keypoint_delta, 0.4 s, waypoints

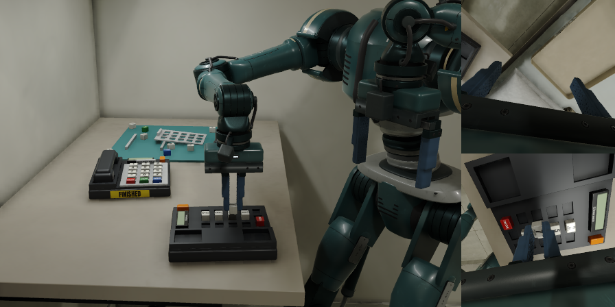R 8 426 964, 0 100 0, -100 0 -6, 15. L 234 259 726, 0 100 0, 53 0 -85, 110. Base. Camera 497, 0 32 95, 100 -1 0

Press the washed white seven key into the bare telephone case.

R500507490486500498515500500 L500500500
